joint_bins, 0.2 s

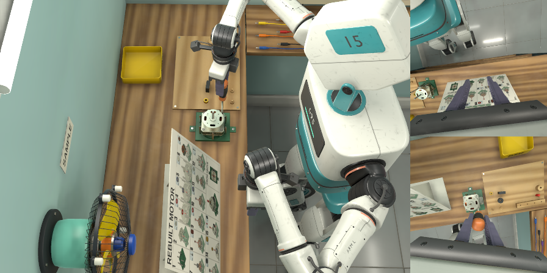R joints 103 61 -85 125 -75 100 94, 352 -243 222, 0 0 -100, -47 -88 0, 31. L joints 109 48 -79 121 -66 104 -111, 339 177 283, 0 0 -100, 16 99 0, 51. Torso joints 370. Base. Camera 526 628 1578, -6 -46 -89, -99 14 -1

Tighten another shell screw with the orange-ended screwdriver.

130 129 126 129 128 127 215 44 128 128 128 128 128 128 128 101 128 128 128 128
